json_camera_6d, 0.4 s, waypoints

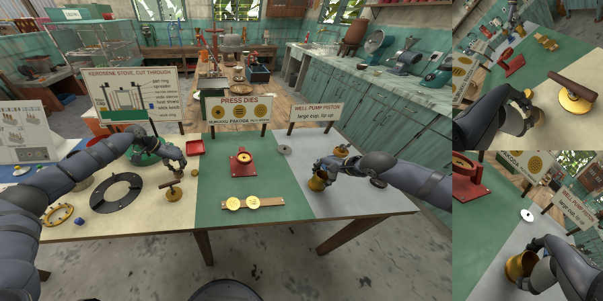R 387 111 616, 0 73 68, -8 -68 73, 48, tips 15 14 124, 24 77 125, 6 78 125, -10 40 61, -21 40 55. L -220 86 676, 0 73 68, -99 10 -11, 10, tips 15 -34 123, 24 -58 125, 7 -60 125, -10 -40 61, -21 -39 55. Base. Camera 566, 0 -74 -68
{"right": {"position": [0.387, 0.111, 0.616], "rotation": [-0.997, 0.054, -0.056, -0.078, -0.678, 0.731], "gripper": 0.048, "thumb": [0.015, 0.014, 0.124], "index": [0.024, 0.077, 0.125], "middle": [0.006, 0.078, 0.125], "ring": [-0.010, 0.040, 0.061], "little": [-0.021, 0.040, 0.055]}, "left": {"position": [-0.220, 0.086, 0.676], "rotation": [0.147, 0.671, -0.726, -0.989, 0.102, -0.106], "gripper": 0.010, "thumb": [0.015, -0.034, 0.123], "index": [0.024, -0.058, 0.125], "middle": [0.007, -0.060, 0.125], "ring": [-0.010, -0.040, 0.061], "little": [-0.021, -0.039, 0.055]}, "base": [0.000, 0.000, 0.000]}

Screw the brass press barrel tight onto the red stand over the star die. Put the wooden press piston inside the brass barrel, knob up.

{"right": {"position": [0.386, 0.110, 0.614], "rotation": [-0.997, 0.053, -0.054, -0.076, -0.675, 0.734], "gripper": 0.033, "thumb": [0.017, 0.040, 0.119], "index": [0.022, 0.063, 0.123], "middle": [0.006, 0.063, 0.122], "ring": [-0.010, 0.041, 0.057], "little": [-0.021, 0.040, 0.053]}, "left": {"position": [-0.220, 0.081, 0.672], "rotation": [0.169, 0.669, -0.724, -0.986, 0.117, -0.122], "gripper": 0.000, "thumb": [0.016, -0.049, 0.118], "index": [0.022, -0.051, 0.122], "middle": [0.006, -0.052, 0.122], "ring": [-0.010, -0.040, 0.058], "little": [-0.021, -0.040, 0.052]}, "base": [0.000, 0.000, 0.000]}
